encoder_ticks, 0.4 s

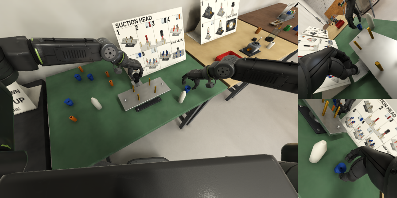R joints 99 68 -117 111 86 -34 0, 495 -246 50, 0 0 -100, 73 68 0, 41, tips 13 12 104, 20 66 106, 5 67 105, -8 34 55, -18 33 50. L joints 101 32 -113 95 105 -36 -11, 539 34 90, 0 0 -100, -41 91 0, 18, tips 20 -24 104, 21 -54 105, 5 -56 105, -9 -36 47, -19 -35 43. Torso joints 703. Base. Camera 123 -6 510, 54 -3 -84, -7 -100 0
3174,2826,720,3316,3024,1656,2052,41,13,12,104,20,66,106,5,67,105,-8,34,55,-18,33,50,3194,2416,761,3124,3240,1642,1922,18,20,-24,104,21,-54,105,5,-56,105,-9,-36,47,-19,-35,43,703,0,0,2048

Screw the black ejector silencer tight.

3173,2825,720,3314,3024,1656,2053,41,13,12,104,20,66,106,5,67,105,-9,33,56,-18,33,49,3141,2420,833,3067,3330,1567,1723,3,8,-55,89,19,-40,100,4,-39,98,-9,-37,47,-18,-35,43,703,0,0,2048
